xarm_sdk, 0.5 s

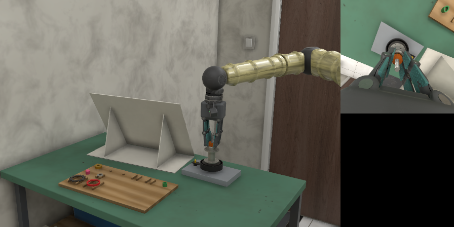R 505 -492 141, 0 0 -100, 94 -35 0, 22. Base. Camera 602 861 614, 4 -96 -27, -100 -4 0
arm.set_servo_cartesian([504.5, -492.3, 141.2, 179.9, -0.1, 69.8])
arm.set_gripper_position(170)
base.move(0.0, 0.0, 0.0)

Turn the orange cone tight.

arm.set_servo_cartesian([505.1, -492.0, 141.4, 179.7, 0.0, 115.2])
arm.set_gripper_position(263)
